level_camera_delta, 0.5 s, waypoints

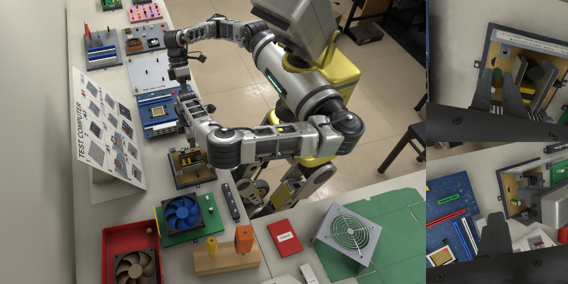R -104 826 828, 15 87 -48, 25 -50 -83, 0. L -82 919 697, 0 100 0, 29 0 -96, 14. Base. Camera 996, 0 80 60, 100 1 0

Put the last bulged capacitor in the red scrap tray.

R500500500 L464447424498500504486 B500500500
